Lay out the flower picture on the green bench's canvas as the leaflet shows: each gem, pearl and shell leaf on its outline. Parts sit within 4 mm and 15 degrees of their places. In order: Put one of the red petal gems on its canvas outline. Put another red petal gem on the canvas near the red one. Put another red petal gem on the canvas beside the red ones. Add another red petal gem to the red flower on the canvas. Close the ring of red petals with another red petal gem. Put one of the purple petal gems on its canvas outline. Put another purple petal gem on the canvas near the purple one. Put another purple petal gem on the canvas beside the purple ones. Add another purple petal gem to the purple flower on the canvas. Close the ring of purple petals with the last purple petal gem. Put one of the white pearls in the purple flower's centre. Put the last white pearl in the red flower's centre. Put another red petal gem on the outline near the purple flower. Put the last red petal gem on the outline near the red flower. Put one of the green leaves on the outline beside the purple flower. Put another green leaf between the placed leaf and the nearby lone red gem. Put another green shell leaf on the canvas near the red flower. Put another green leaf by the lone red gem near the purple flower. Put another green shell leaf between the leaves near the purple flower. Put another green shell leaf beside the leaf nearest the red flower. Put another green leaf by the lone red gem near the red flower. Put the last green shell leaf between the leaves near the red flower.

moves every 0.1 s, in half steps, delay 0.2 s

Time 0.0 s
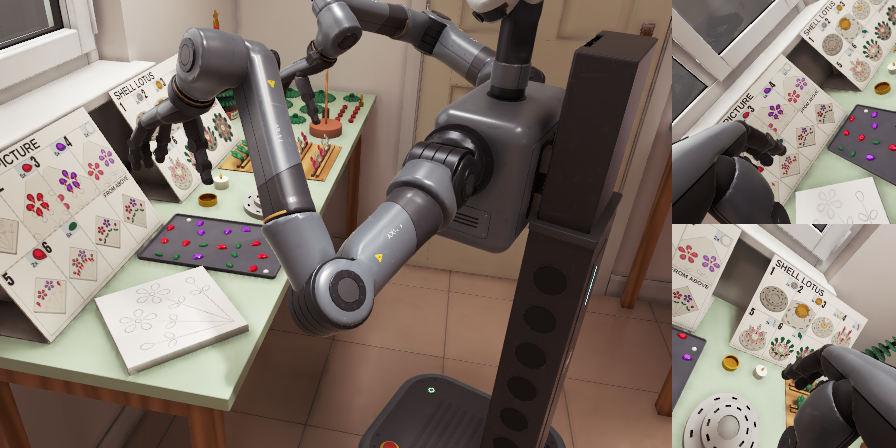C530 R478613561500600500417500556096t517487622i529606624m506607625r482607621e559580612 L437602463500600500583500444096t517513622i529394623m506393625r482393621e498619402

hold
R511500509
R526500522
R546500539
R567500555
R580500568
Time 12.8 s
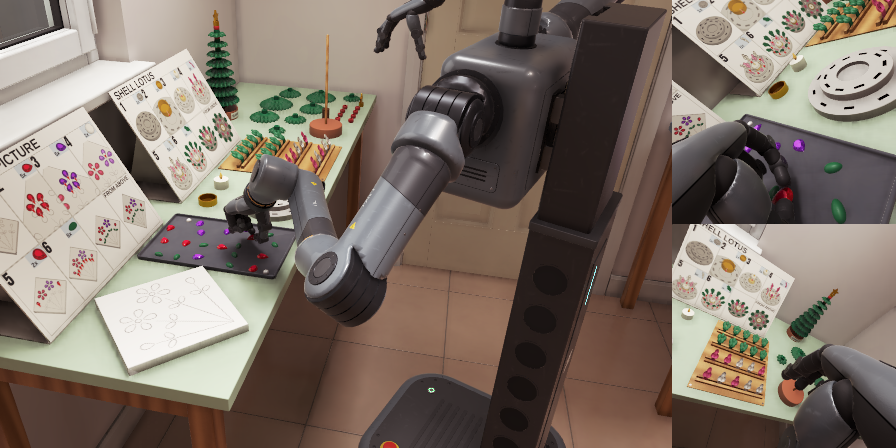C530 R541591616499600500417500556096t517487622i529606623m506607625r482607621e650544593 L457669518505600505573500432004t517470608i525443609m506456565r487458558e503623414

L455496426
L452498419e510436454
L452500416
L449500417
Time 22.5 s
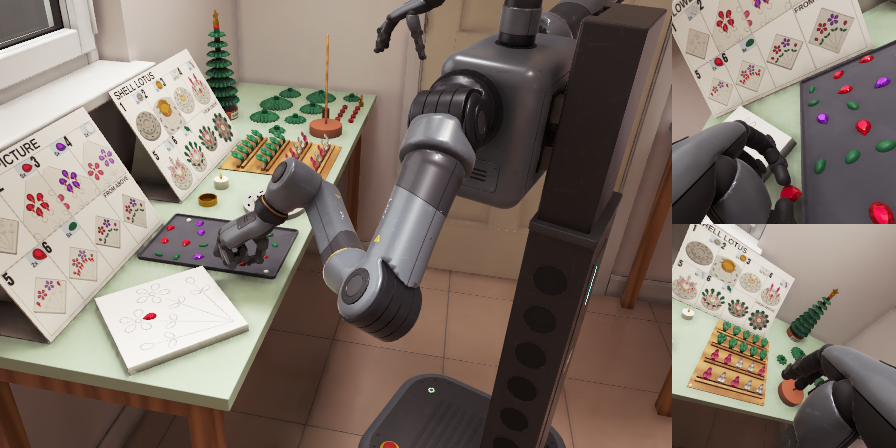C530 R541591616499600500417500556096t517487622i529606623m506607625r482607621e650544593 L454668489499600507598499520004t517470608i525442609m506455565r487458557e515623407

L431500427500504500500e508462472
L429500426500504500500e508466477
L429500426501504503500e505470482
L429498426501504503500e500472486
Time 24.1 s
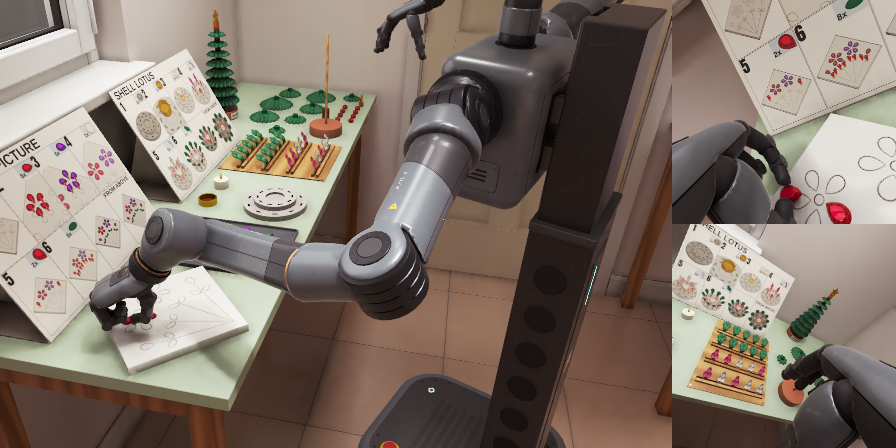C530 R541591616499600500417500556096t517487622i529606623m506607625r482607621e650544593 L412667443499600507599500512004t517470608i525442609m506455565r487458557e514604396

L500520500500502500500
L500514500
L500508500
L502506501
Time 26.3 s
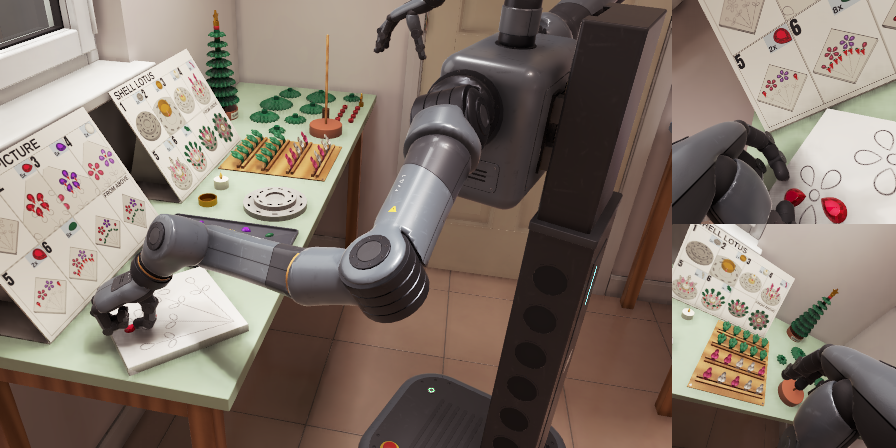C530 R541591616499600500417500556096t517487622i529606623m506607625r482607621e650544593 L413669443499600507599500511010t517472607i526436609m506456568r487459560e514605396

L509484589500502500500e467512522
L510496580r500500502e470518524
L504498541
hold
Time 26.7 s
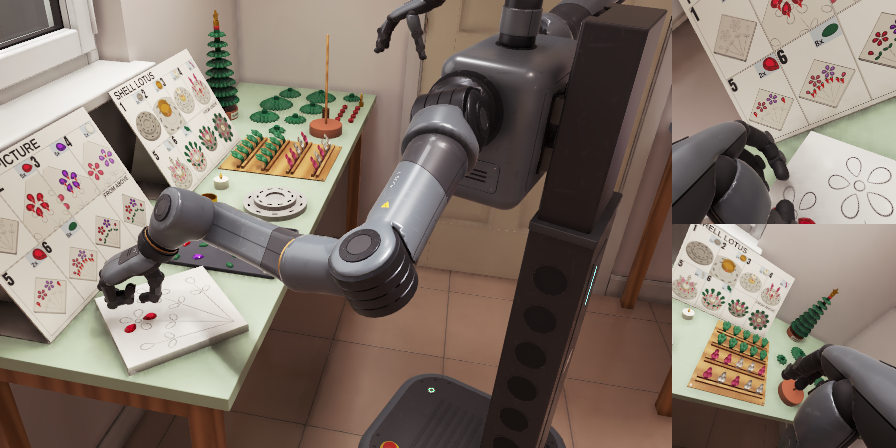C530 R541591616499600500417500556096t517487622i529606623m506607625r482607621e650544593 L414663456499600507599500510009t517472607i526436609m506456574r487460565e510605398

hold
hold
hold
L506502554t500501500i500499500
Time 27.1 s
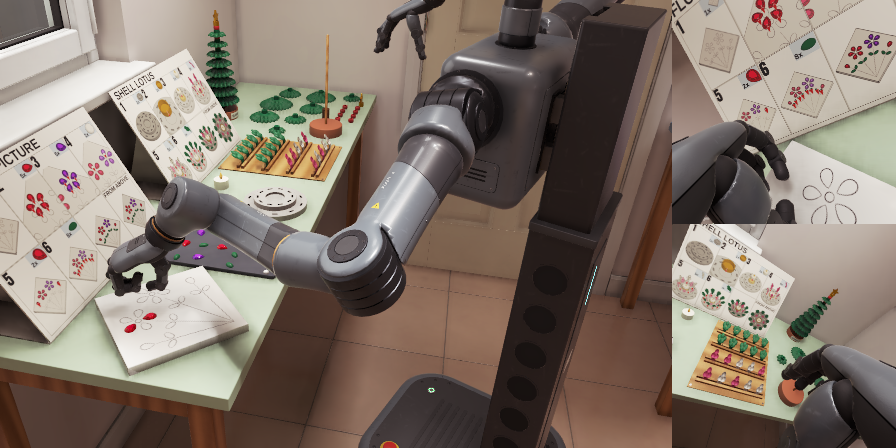C530 R541591616499600500417500556096t517487622i529606623m506607625r482607621e650544593 L414663461499600507600500510009t517471607i526436609m506456575r487460567e507606400

L513502606
L516500630500502500500
L516502627
L516508627
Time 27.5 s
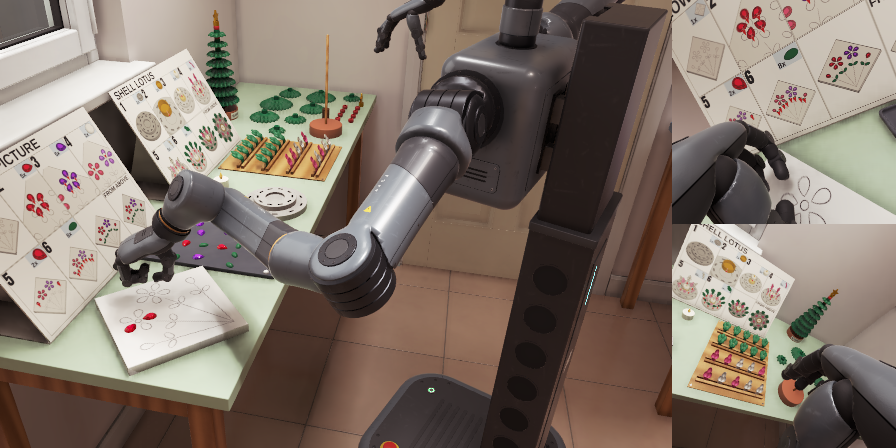C530 R541591616499600500417499556096t517487622i529606623m506607625r482607621e650544593 L416663472499600507600500510010t517472607i526435609m506456575r487460567e503611405

L515516624
L514520619500502500500
L513520609e470528580
L511520586
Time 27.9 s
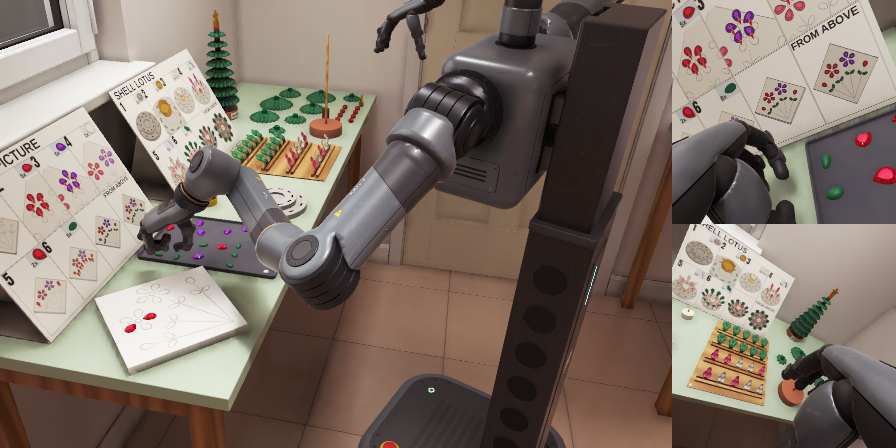C530 R541591616499600500417500556096t517487622i529606623m506607625r482607621e650544593 L419665500499600507600500509010t517472607i526435609m506456575r487460567e493621422

L507518559502502501500
L504512531
hold
hold
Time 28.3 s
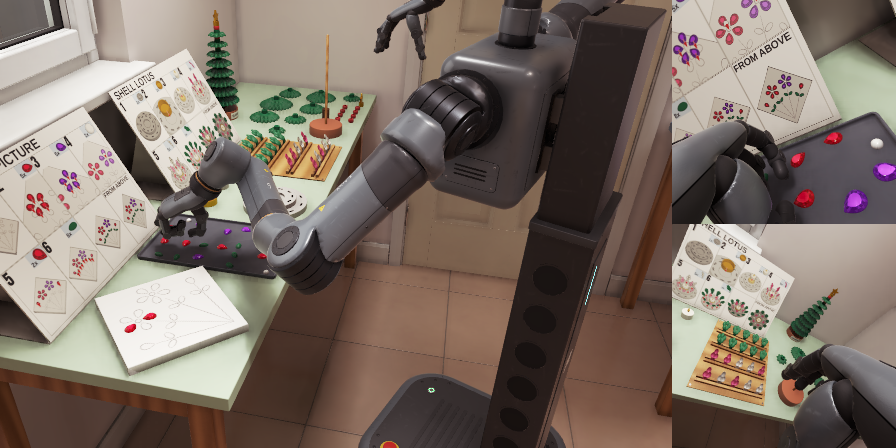C530 R541591617499600500417500556096t517487622i529606623m506607625r482607621e650544593 L421670519499600506600500508010t517472607i526435609m506456575r487460567e488626436

hold
hold
hold
L501514498501498498500
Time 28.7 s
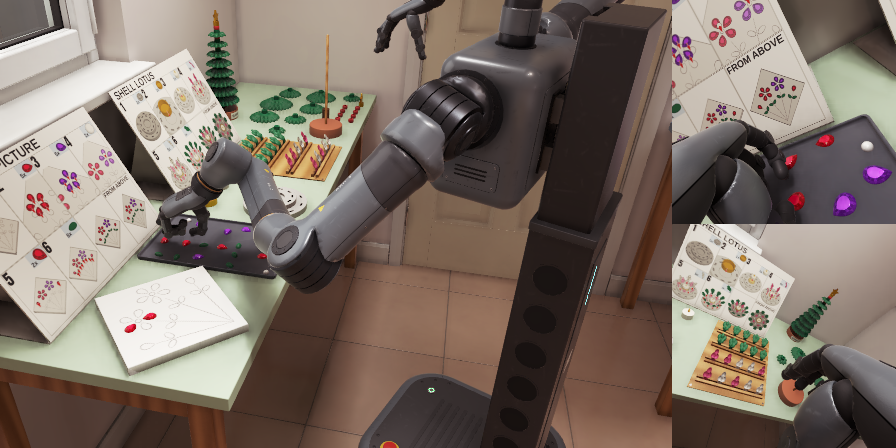C530 R541591616499600500417500556096t517487622i529606623m506607625r482607621e650544593 L421670520499600507600500507010t517472607i526435609m506456575r487460567e488626437

L503526499501496498500
L502528501
L502520501500498500500
L500512500
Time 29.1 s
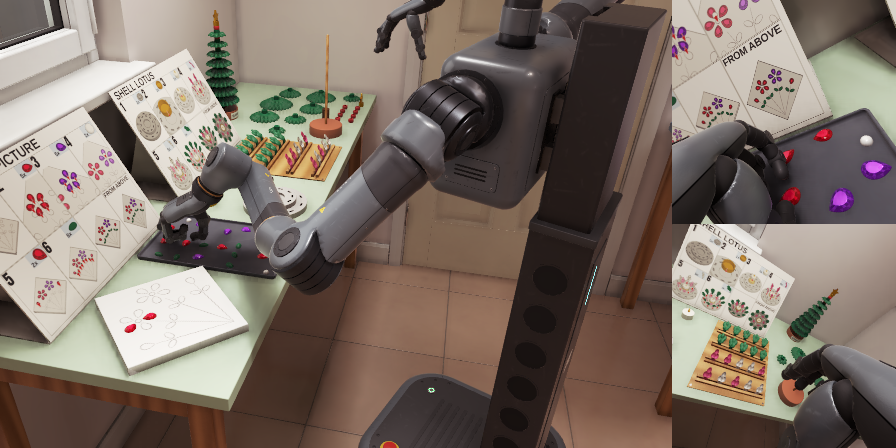C530 R541591616499600500417500556096t517487622i529606623m506607625r482607621e650544593 L421674520500600507600500509010t517472607i526435609m506456575r487460567e489627438

L500508500
hold
hold
hold
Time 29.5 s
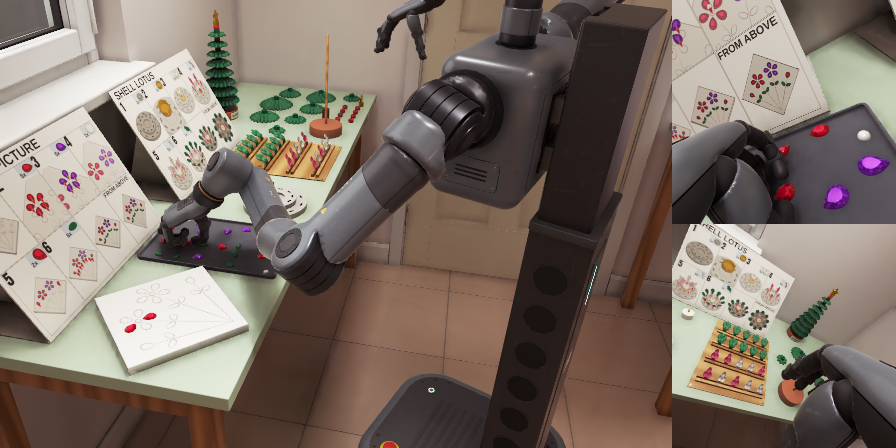C530 R541591616499600500417500556096t517487622i529606623m506607625r482607621e650544593 L421676520499600507600500510010t517472607i526435609m506456575r487460567e490628438

Lt500495500i499505500
L501506498
hold
Li499505500
hold
Lt500502500i500501500
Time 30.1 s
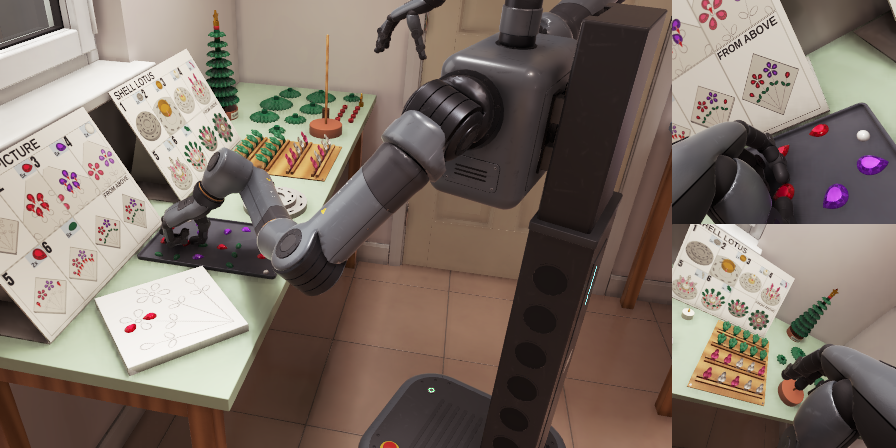C530 R541591616499600500417500556096t517487622i529606623m506607625r482607621e650544593 L421676520499600508600500510004t517468607i525440609m506456575r487460567e490628438

Lt501499499i500502498m500501498r500500498
Lm500500497r500500497
Lt501497499i500504499
Lm500500497r500500497
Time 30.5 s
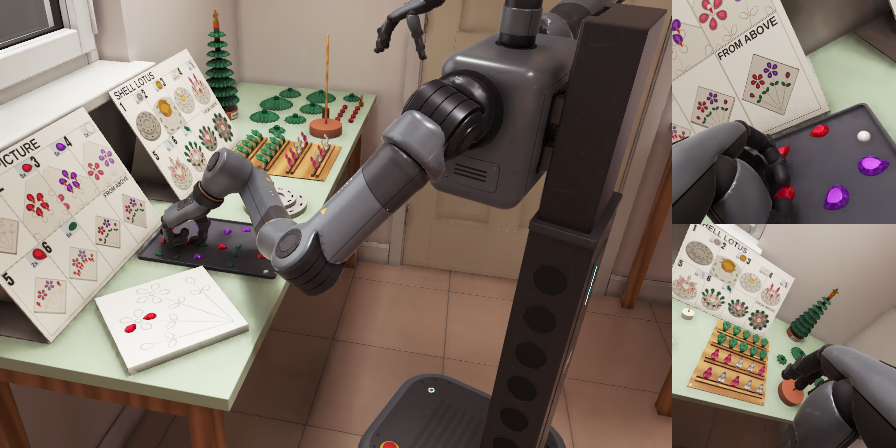C530 R541591616499600500417500556096t517487622i529606623m506607625r482607621e650544593 L421676520499600508600500510004t517469607i525441609m506456574r487460566e490628438

Lm500500497r500500497
hold
Lm500500497r500500497
L501504498
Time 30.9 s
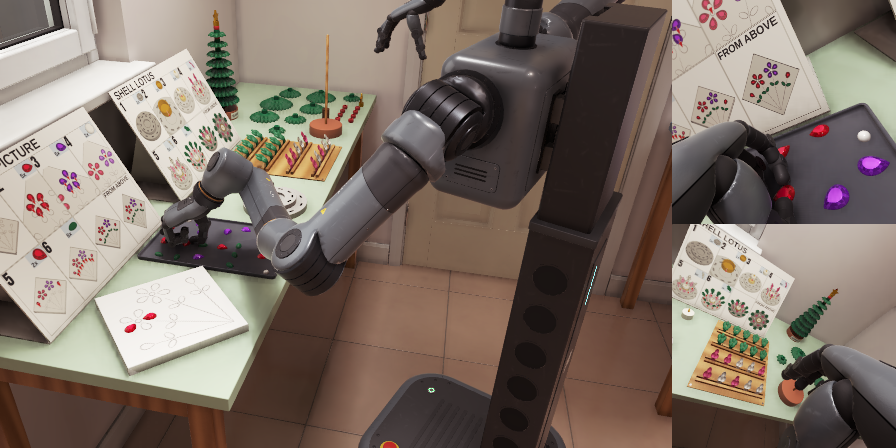C530 R541591616499600500417500556096t517487622i529606623m506607625r482607621e650544593 L421676520499600508600500510004t517469607i525441609m506456570r487460562e490628438

L501500498m500500497r500499498
L501494498
L500486500
L499480497m500500499r500499499
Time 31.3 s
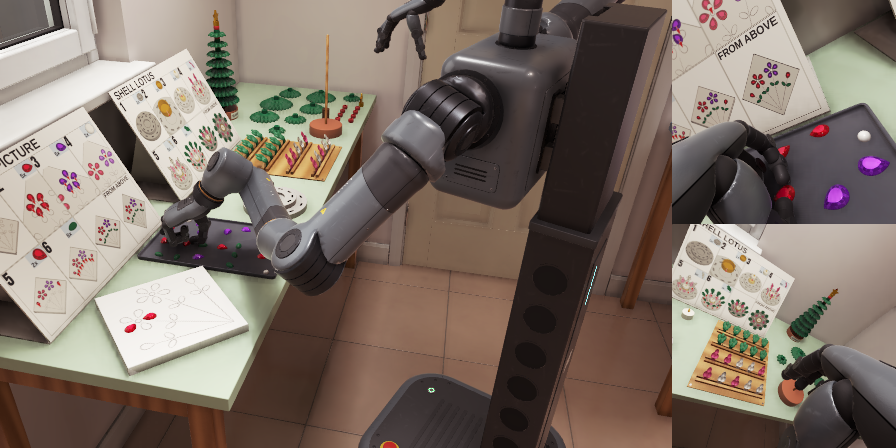C530 R541591616499600500417500556096t517487622i529606623m506607625r482607621e650544593 L421676520499600507600500510004t517469607i525441609m506456567r487459559e490628438

L500476493
L499476483500498500500
L496478469500494500500
L494482451500490500500e504486464
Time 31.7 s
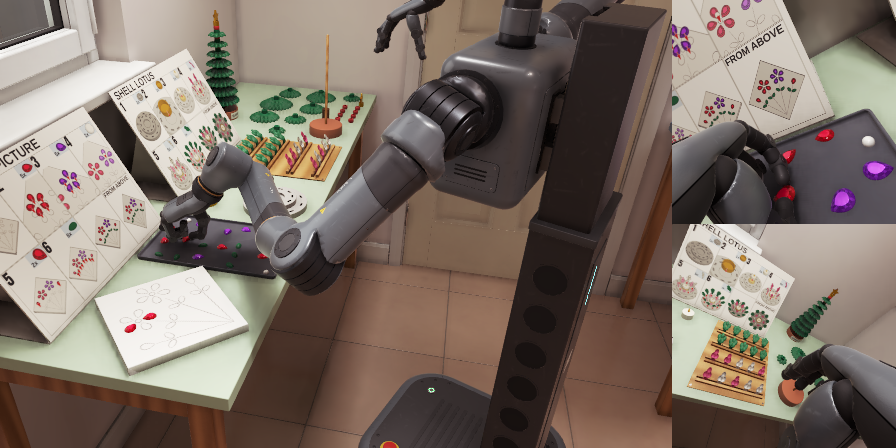C530 R541591616499600500417500556096t517487622i529606623m506607625r482607621e650544593 L421672519500600507600500510004t517469607i525441609m506456565r487458558e489627437

L492488435500488500500
L489492421500488500500
L488498411498486499500
L489500407498484499500
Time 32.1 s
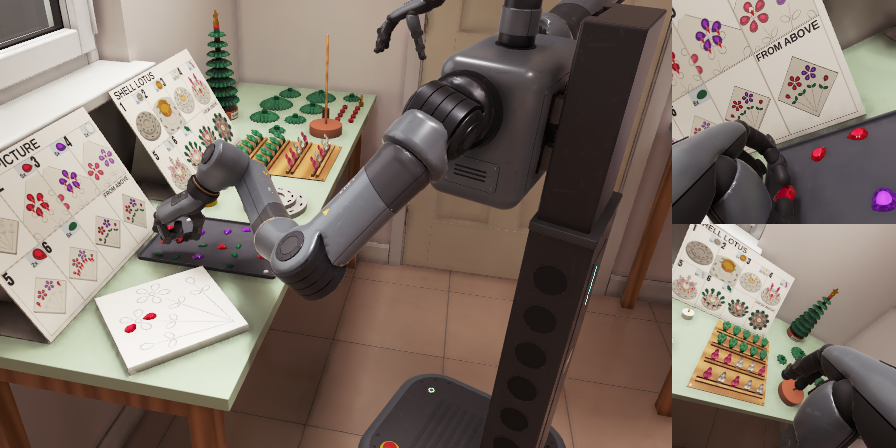C530 R541591616499600500417500556096t517487622i529606623m506607625r482607621e650544593 L420668509499600508599500516004t517469607i525441609m506456565r487458558e491625430

L489500407500484500500e528478446
L487500406500484500500e526474448
L487500406500484500500e526476452
L487500406499484502500
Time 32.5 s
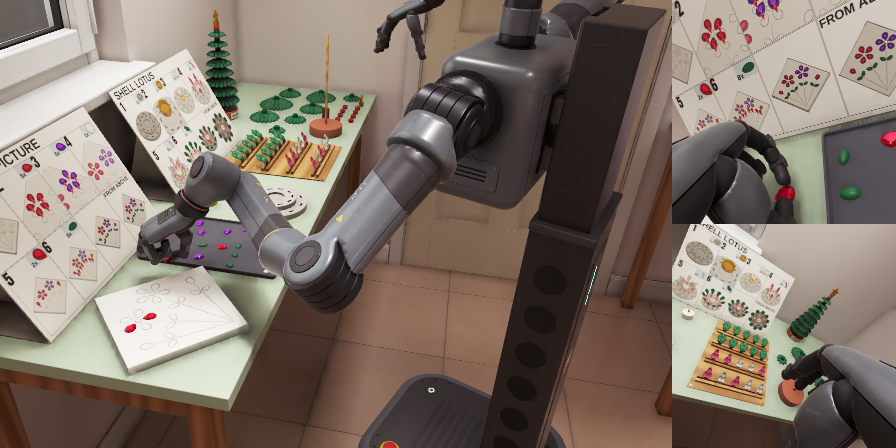C530 R541591616499600500417500556096t517487622i529606623m506607625r482607621e650544593 L418668489498600507596500527004t517469607i525441609m506456565r487458558e496621419

L489500407497484501500
L490500412498484499500
L489500424500486500500
L492500442500490500500
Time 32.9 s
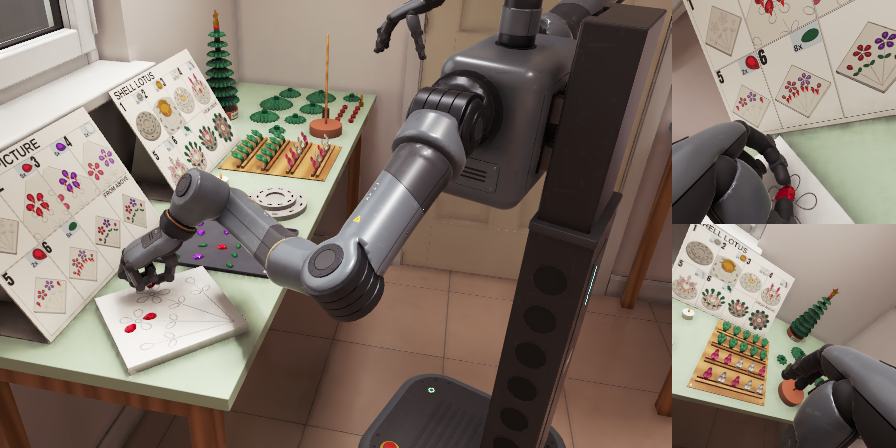C530 R541591616499600500417500556096t517487622i529606623m506607625r482607621e650544593 L415668469497600507592500538004t517469607i525441609m506456565r487458558e503617409

L495500463
L498500482498498499500e503490492
Le498492496
L500500500499498502500
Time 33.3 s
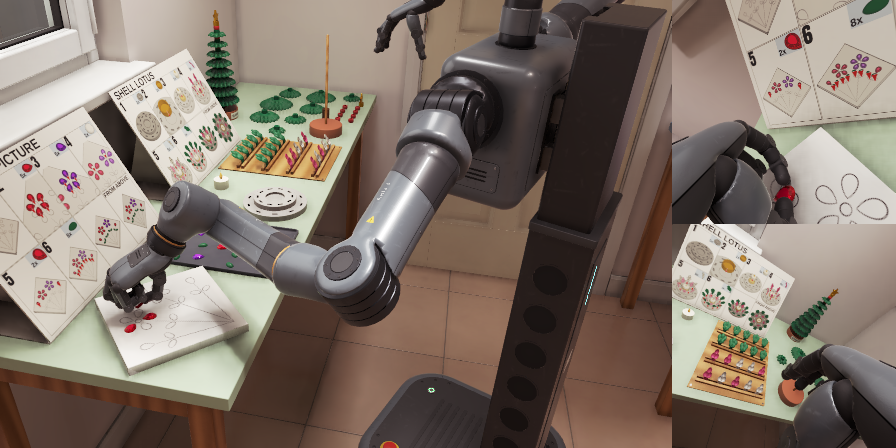C530 R541591616499600500417500556096t517487622i529606623m506607625r482607621e650544593 L413668456497600507589500545004t517469607i525441609m506456565r487458558e507614405

hold
L502500501500500500500
hold
L500502500
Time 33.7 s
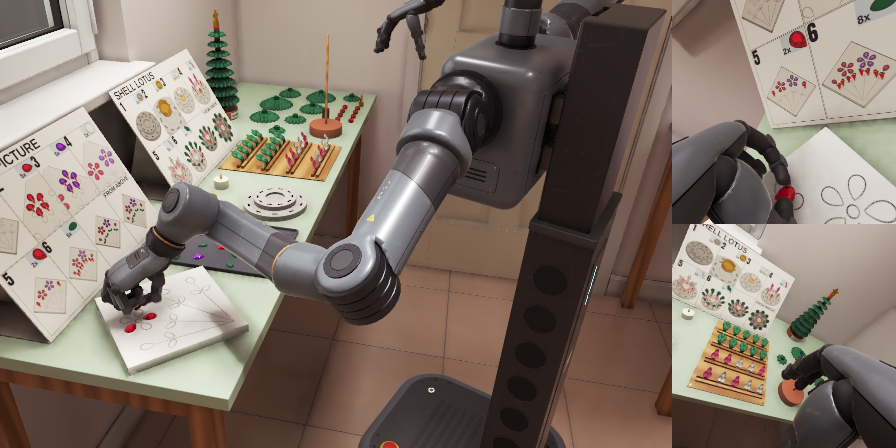C530 R541591616499600500417500556096t517487622i529606623m506607625r482607621e650544593 L413668455497600506589500546004t517469607i525441609m506456565r487458558e507614404

L500510500500498500500
L500518500500494500500
L500518500500494500500
L500514500
L499510502
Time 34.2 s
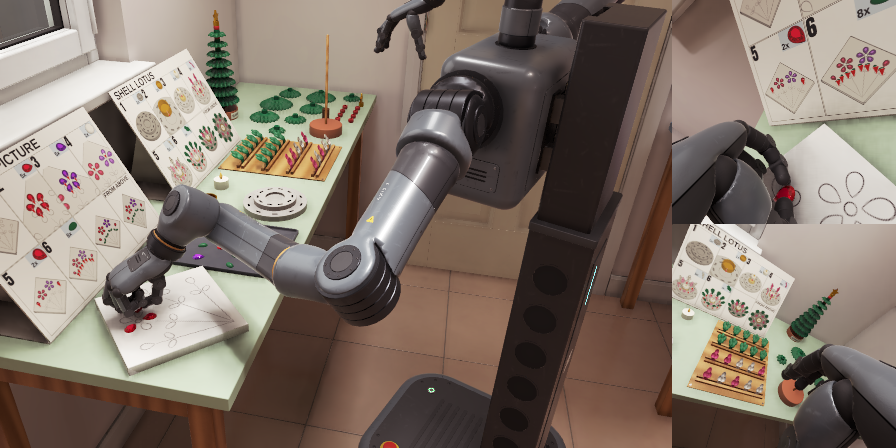C530 R541591616499600500417500556096t517487622i529606623m506607625r482607621e650544593 L413670455497600506588500548004t517469607i525441609m506456565r487458558e507615405

L500506500
L500502500
hold
hold
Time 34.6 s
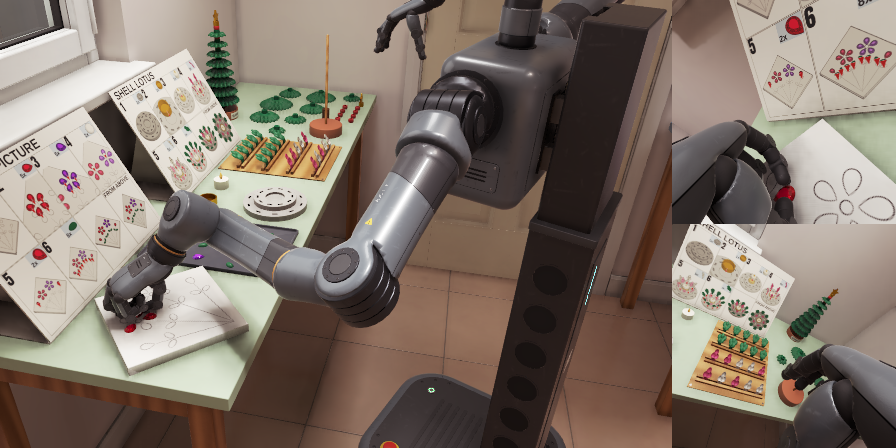C530 R541591616499600500417500556096t517487622i529606623m506607625r482607621e650544593 L413672455497600506587500549004t517469607i525441609m506456565r487458558e507616406

hold
Lt500498500i500502499
Lt500499500i500501500
Lt500501500i500499500
Lt500502500i500498500
Lt500503500i500497500
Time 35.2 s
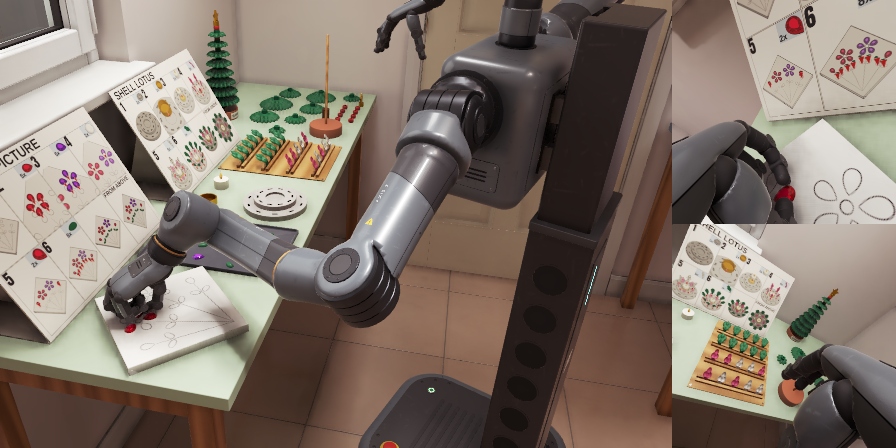C530 R541591616499600500417500556096t517487622i529606623m506607625r482607621e650544593 L413672455497600506587500549004t517469607i525442609m506456565r487458558e507616406

Lt500503500i500496500
hold
Lt501500500i500497500
L500498500t500499500i500499500
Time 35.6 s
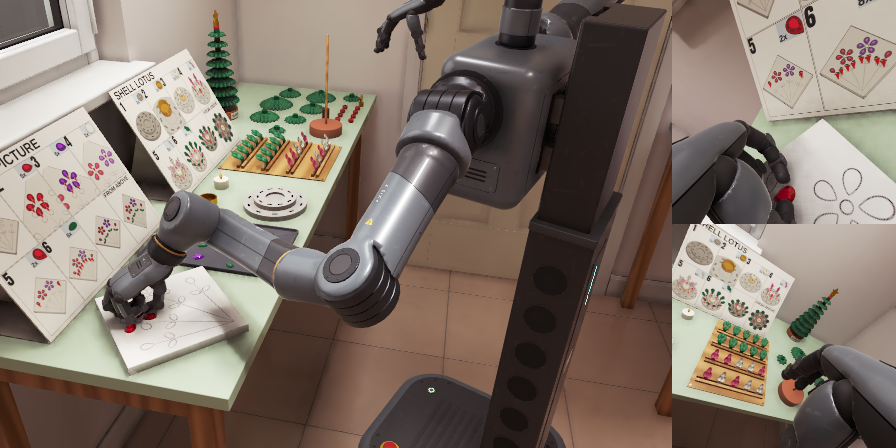C530 R541591616499600500417500556096t517487622i529606623m506607625r482607621e650544593 L413672455497600506587500549008t517472607i525439609m506456565r487458558e507616406

L500494500
L500488500i500499500m500500502r500501502
L500480500m500500506r500501505
L501472510501496498500m500500506r500501505
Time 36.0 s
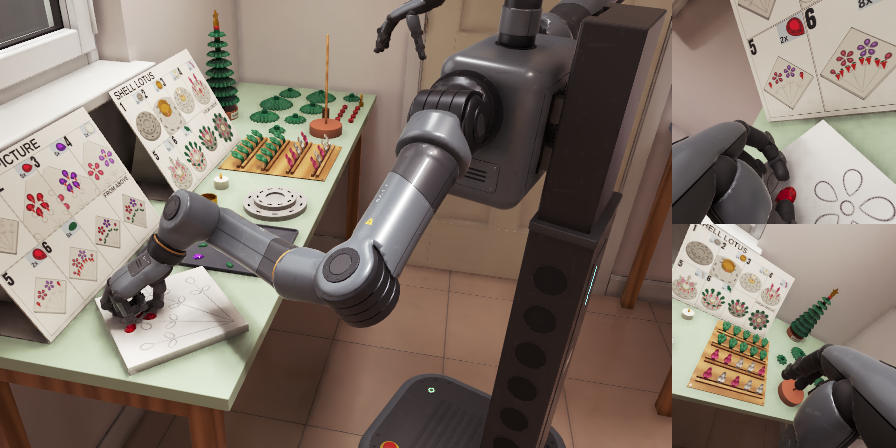C530 R541591616499600500417500556096t517487622i529606623m506607625r482607621e650544593 L413671455497600506587500549009t517472607i525437609m506456565r487458558e507616406

L501464527499492497500m500500506r500501505
L501466550500488496500m500500504r500501504
L500484574502484494500m500500503
L500496567500486496500r500500502e460518548
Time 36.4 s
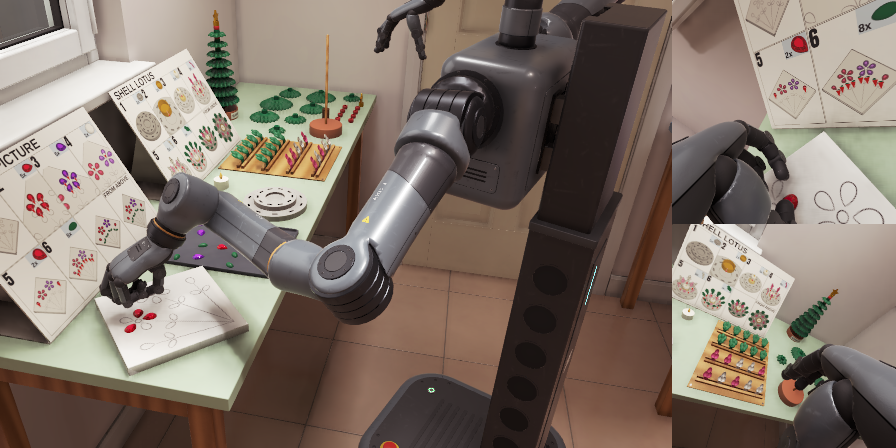C530 R541591616499600500417500556096t517487622i529606623m506607625r482607621e650544593 L413665459497600506585499552009t517472607i526436609m506456572r487460564e505615407

L500498533
hold
L501500498
hold
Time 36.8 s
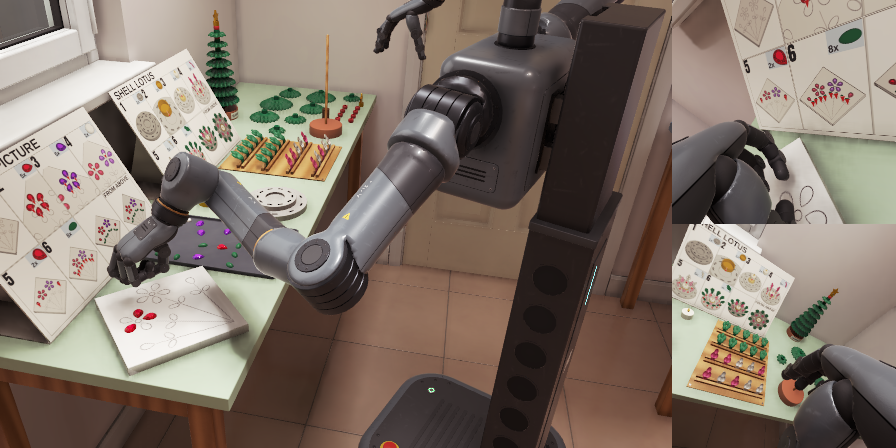C530 R541591617499600500417500556096t517487622i529606623m506607625r482607621e650544593 L413663470499600506581497559009t517472607i526436609m506456575r487460567e497619415

L501500524501496498500t500506500i500494500
L501500565500488496500t500511501i501489500
L501500594500482496500t500515504i501484504
L500500603500482496500t500516511i501483512
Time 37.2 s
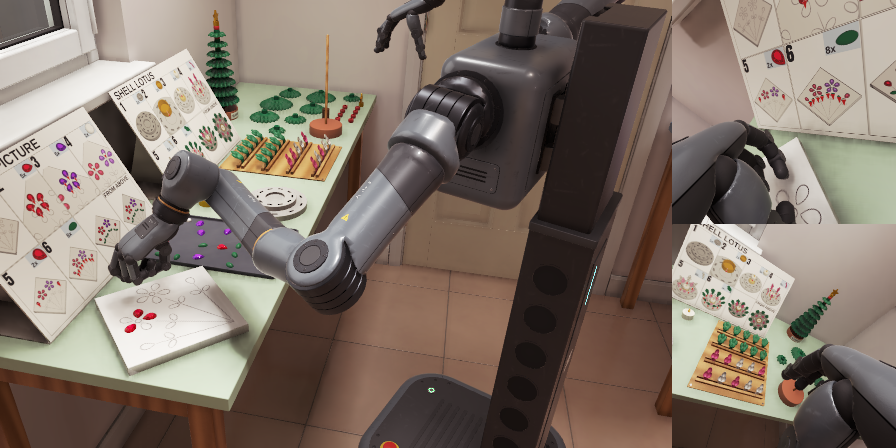C530 R541591616499600500417500556096t517487622i529606623m506607625r482607621e650544593 L414663473500600507579496561014t517475607i526433609m506456575r487460567e496619416

L502500604502482494500t500516514i501484515
L502500604502482494500t500511511
L500500603503482495500
L502500604503482495500t500502502e474494602
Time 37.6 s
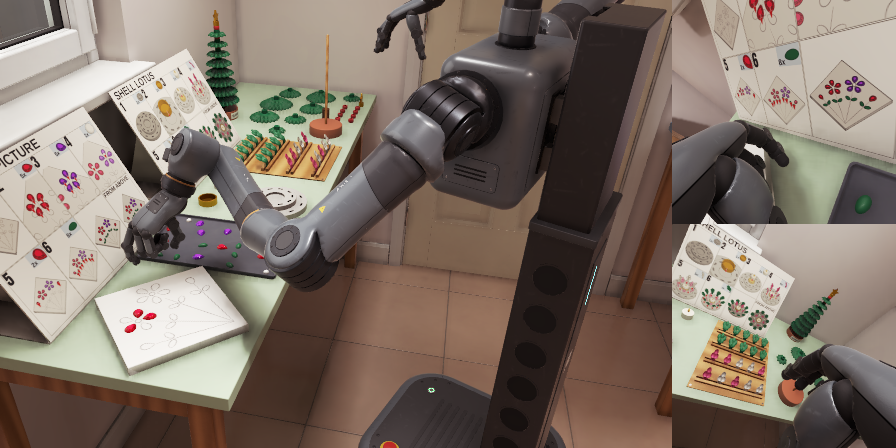C530 R541591616499600500417500556096t517487622i529606623m506607625r482607621e650544593 L414664496503600508570492571045t517495620i528410623m506456575r487460567e487625436

L502500604503482495500e479488603
L502500604502482497500e484484606
L503500599503482495500
L502498597503482495500
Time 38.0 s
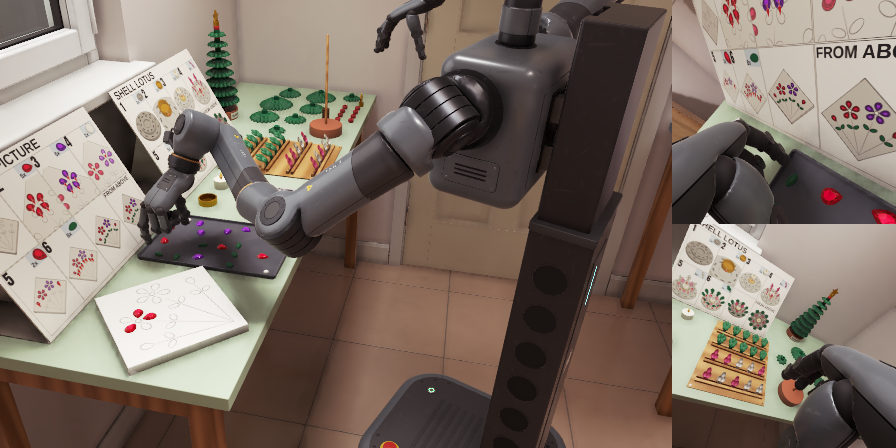C530 R541591616499600500417500556096t517487622i529606623m506607625r482607621e650544593 L414664518506599511559488580049t517498624i528409625m506456575r487460567e482625459

L502500582502484497500
L501504560504488498500
L502506534503492499500
L500504514
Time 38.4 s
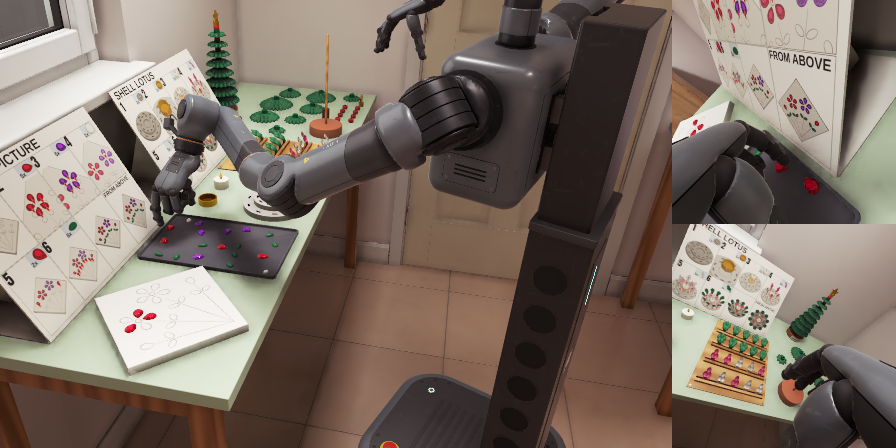C530 R541591617499600500417500556096t517487622i529606623m506607625r482607621e650544593 L414664538507599513548485586049t517498624i528409625m506456575r487460567e480619481

hold
hold
hold
L501510498
L501518498
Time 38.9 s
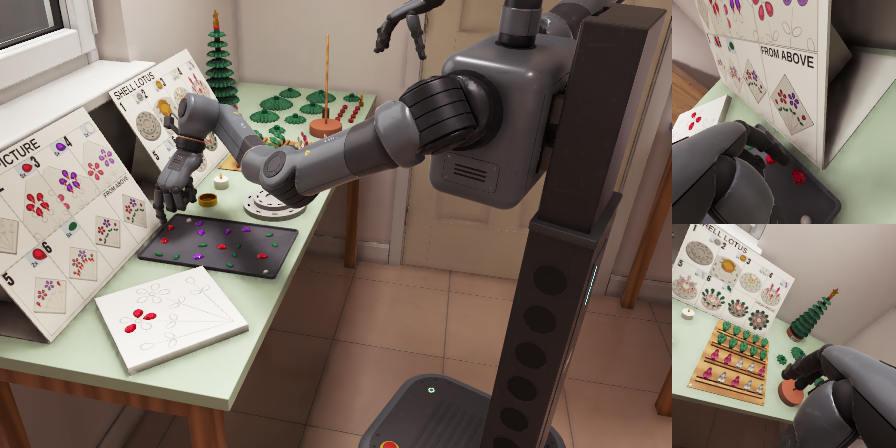C530 R541591616499600500417500556096t517487622i529606623m506607625r482607621e650544593 L414665541507599514546485587049t517498624i528409625m506456575r487460567e481617487

L501520498501498498500
L499514497
L498510499500500500500
L500506500
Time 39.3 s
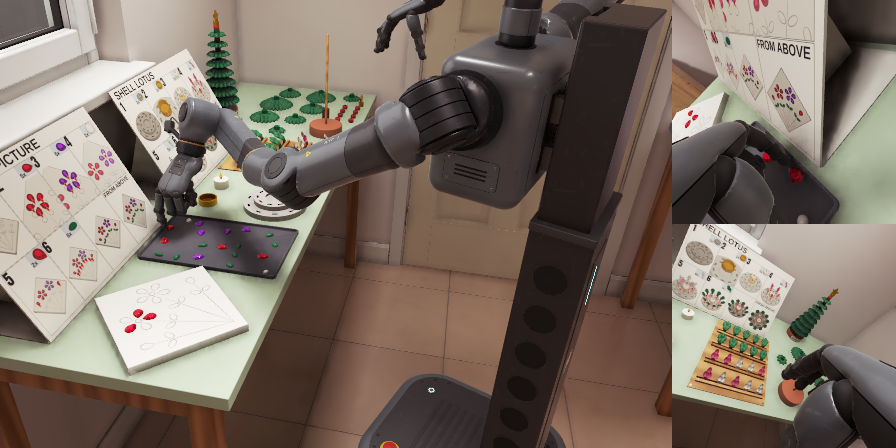C530 R541591616499600500417500556096t517487622i529606623m506607625r482607621e650544593 L414667540507599514546484588049t517498624i528409625m506456575r487460567e482617487

hold
hold
L502500504
L505500508
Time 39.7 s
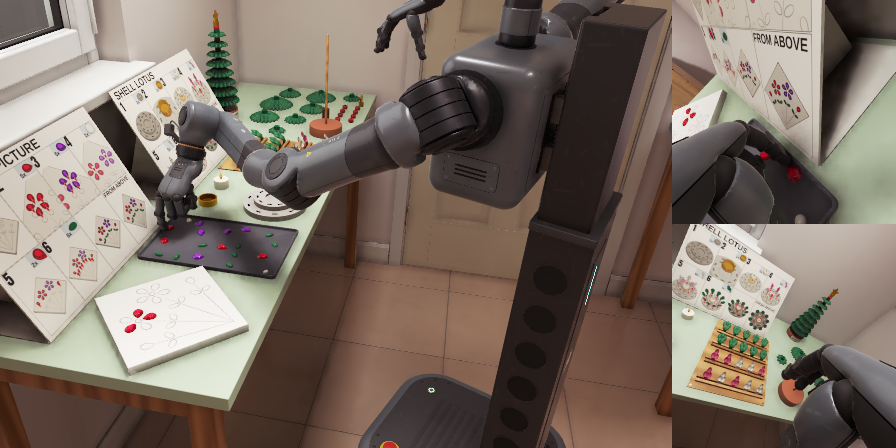C530 R541591616499600500417500556096t517487622i529606623m506607625r482607621e650544593 L414669540507599514546484588049t517498624i528409625m506456575r487460567e482618487

L506500513
L509500515
L510500518
L510500518
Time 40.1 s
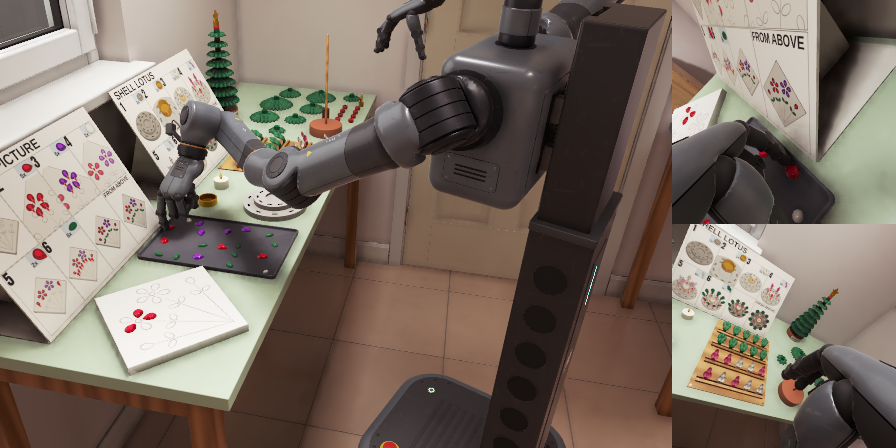C530 R541591616499600500417500556096t517487622i529606623m506607625r482607621e650544593 L415669542507599514546484588049t517498624i528409625m506456575r487460567e482617488

L507500514
L505500510
hold
L502498501
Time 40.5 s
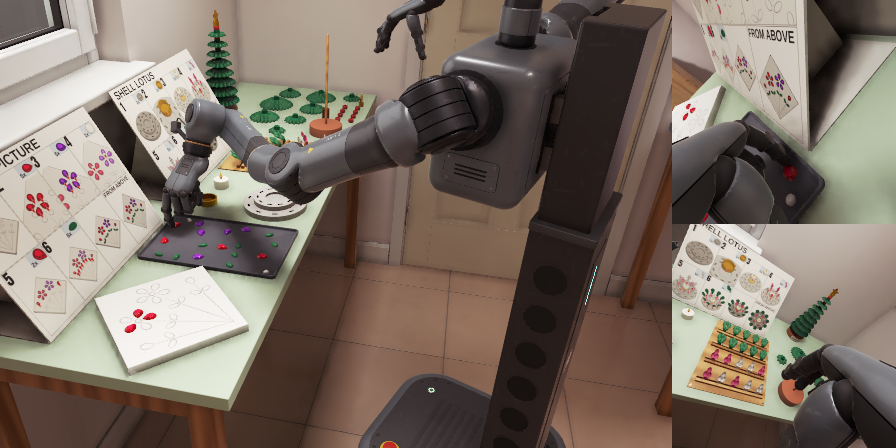C530 R541591616499600500417500556096t517487622i529606623m506607625r482607621e650544593 L417669545507599514546484588049t517498624i528409625m506456575r487460567e483617491

L501494498
L499486497
L498476499
L500470500
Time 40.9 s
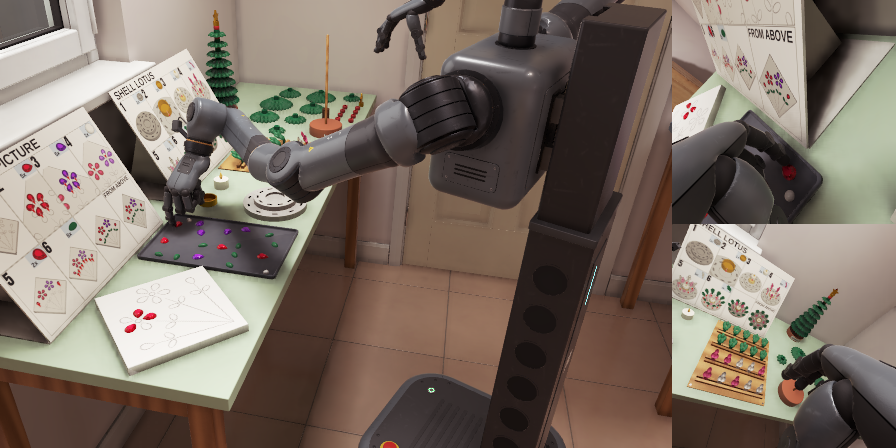C530 R541591616499600500417500556096t517487622i529606623m506607625r482607621e650544593 L417669546507599514546484588049t517498624i528409625m506456575r487460567e483617491

L502480501
hold
L500498500
hold
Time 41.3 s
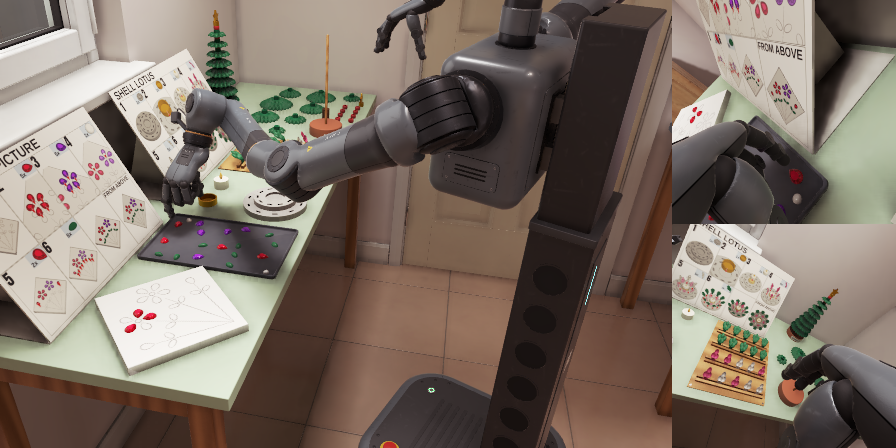C530 R541591616499600500417500556096t517487622i529606623m506607625r482607621e650544593 L417664546507599514546484587049t517498624i528409625m506456575r487460567e482616491

L500500500
hold
L501500498500510500500
L499500494500526500500e491508470
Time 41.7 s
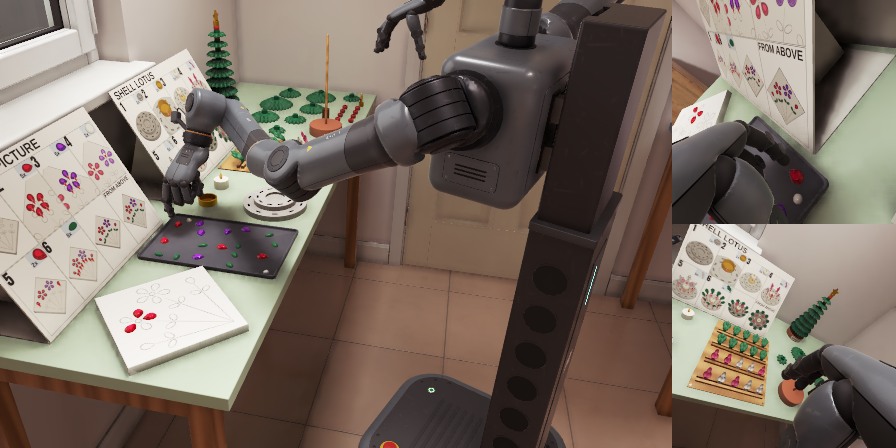C530 R541591616499600500417500556096t517487622i529606623m506607625r482607621e650544593 L417664546507599514546484588049t517498624i528409625m506456575r487460567e482616491

L498500492500540500500
L498500489500552500500
L497502486500556500500
L497500486502558501500
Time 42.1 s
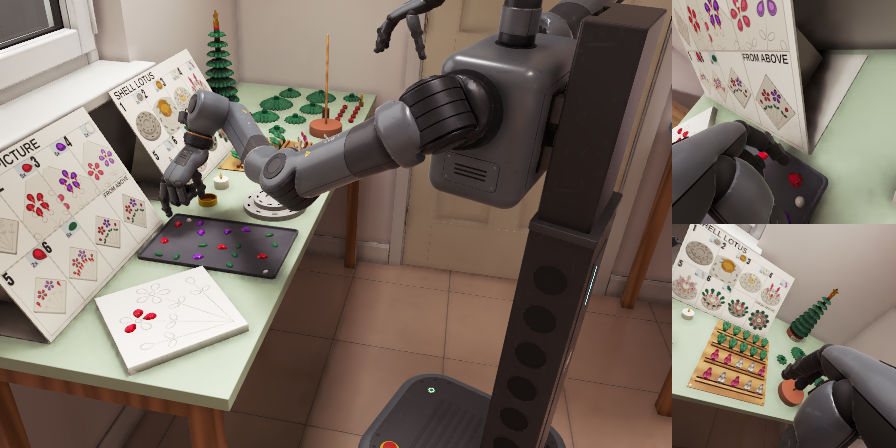C530 R541591616499600500417500556096t517487622i529606623m506607625r482607621e650544593 L417664545510599512564484575049t517498624i528409625m506456575r487460567e481617485

L498500484502558501500
L498500484500558500500e489502436
L498500484500558500500
L498500484500560500500
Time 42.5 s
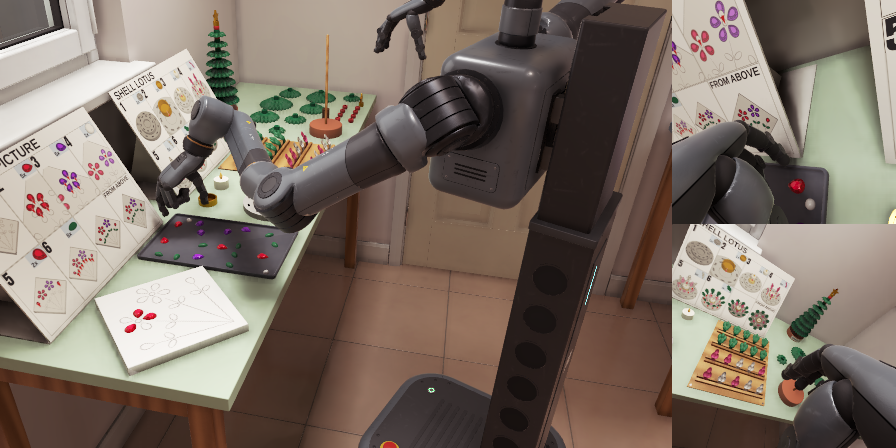C530 R541591616499600500417500556096t517487622i529606623m506607625r482607621e650544593 L417664542514599506590485541049t517498624i528409625m506456575r487460567e480621472

L497500486503558499500
L497500486503558499500
L498500484500558500500
L500500486500558500500
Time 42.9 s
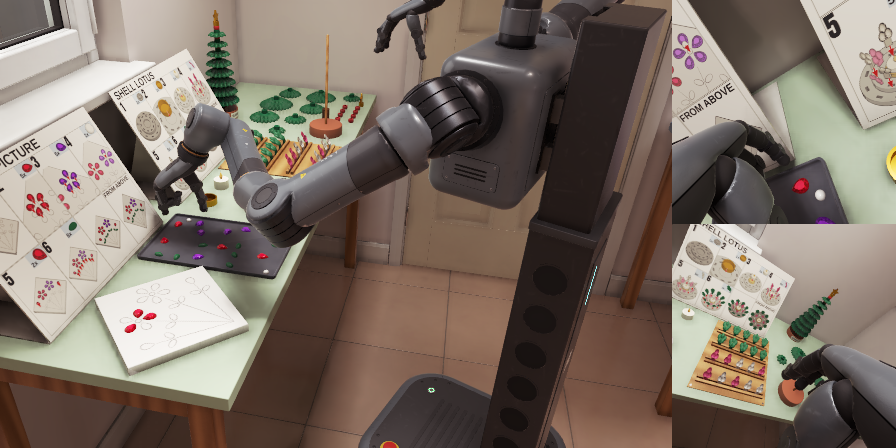C530 R541591616499600500417500556096t517487622i529606623m506607625r482607621e650544593 L416664538516599500599484498049t517498624i528409625m506456575r487460567e478620460

L500502486500558500500e494480458
L499500487500558500500
L498500489501552498500
L499500490501542498500
